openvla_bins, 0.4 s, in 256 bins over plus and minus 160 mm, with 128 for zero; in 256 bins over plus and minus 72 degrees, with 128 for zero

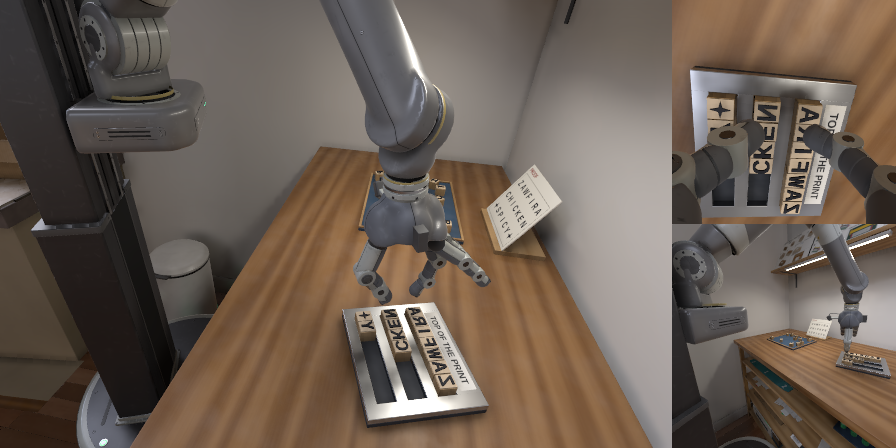R 104 103 590, 6 83 55, 97 -17 15, 30, tips 0 -28 176, 30 124 157, 0 26 178, -30 124 157. Base. Camera 484, 5 -85 -53

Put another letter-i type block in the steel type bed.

132 80 205 128 119 124 50 128 128 128 128 128 128 128 128 128 128 128 128 128 128 128
